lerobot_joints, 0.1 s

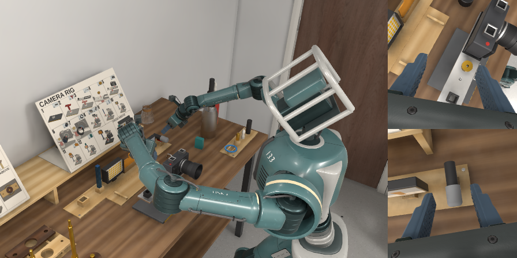R joints 94 58 -113 79 -113 43 48, 623 -434 110, 57 -14 -81, -21 -98 2, 47. L joints 98 19 -95 68 -56 63 -46, 563 -28 252, 2 -61 -80, -100 -2 -1, 66. Torso joints 335. Base. Camera 90 1077 1120, 22 -82 -53, -96 -29 5
{"right_j1.pos": 93.7, "right_j2.pos": 58.1, "right_j3.pos": -112.9, "right_j4.pos": 79.3, "right_j5.pos": -112.7, "right_j6.pos": 43.3, "right_j7.pos": 47.8, "right_grip.pos": 43, "left_j1.pos": 98.1, "left_j2.pos": 19.1, "left_j3.pos": -95.0, "left_j4.pos": 68.3, "left_j5.pos": -56.3, "left_j6.pos": 62.7, "left_j7.pos": -46.4, "left_grip.pos": 60, "t1.pos": 335.2, "forward.pos": 0.0, "left.pos": 0.0, "turn_left.pos": 0.0}

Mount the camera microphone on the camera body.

{"right_j1.pos": 91.9, "right_j2.pos": 55.4, "right_j3.pos": -113.1, "right_j4.pos": 75.4, "right_j5.pos": -111.9, "right_j6.pos": 42.1, "right_j7.pos": 49.5, "right_grip.pos": 43, "left_j1.pos": 98.1, "left_j2.pos": 19.1, "left_j3.pos": -95.0, "left_j4.pos": 68.3, "left_j5.pos": -56.3, "left_j6.pos": 62.7, "left_j7.pos": -46.5, "left_grip.pos": 60, "t1.pos": 335.7, "forward.pos": -0.2, "left.pos": 0.3, "turn_left.pos": 0.0}
